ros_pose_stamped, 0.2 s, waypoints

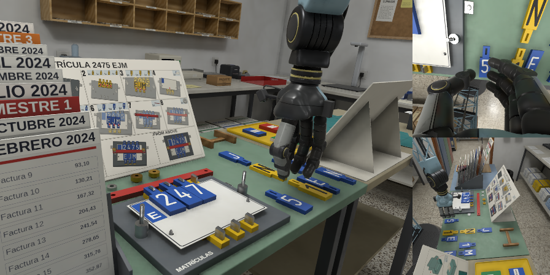R 562 16 92, 0 0 -100, 30 -96 0, 24, tips 0 -24 176, 30 22 178, 0 23 178, -30 23 178. Base. Camera 97 511 335, 82 -49 -29, -49 -87 9
pose: {position: {x: 0.5618, y: 0.0158, z: 0.0924}, orientation: {x: 0.989, y: 0.149, z: 0.000, w: 0.002}}
gripper: {position: 0.0236}
thumb: {thumb_x: 0.0000, thumb_y: -0.0243, thumb_z: 0.1756}
index: {index_x: 0.0303, index_y: 0.0222, index_z: 0.1782}
middle: {middle_x: 0.0000, middle_y: 0.0226, middle_z: 0.1781}
ring: {ring_x: -0.0303, ring_y: 0.0225, ring_z: 0.1781}
base: {forward: 0.0000, left: 0.0000, turn_left: 0.000}

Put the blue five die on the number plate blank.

pose: {position: {x: 0.5564, y: -0.0014, z: 0.0676}, orientation: {x: 0.988, y: 0.152, z: 0.000, w: 0.001}}
thumb: {thumb_x: 0.0000, thumb_y: -0.0245, thumb_z: 0.1756}
index: {index_x: 0.0303, index_y: 0.0212, index_z: 0.1784}
middle: {middle_x: 0.0000, middle_y: 0.0221, middle_z: 0.1781}
ring: {ring_x: -0.0303, ring_y: 0.0229, ring_z: 0.1782}
base: {forward: 0.0003, left: 0.0000, turn_left: 0.000}
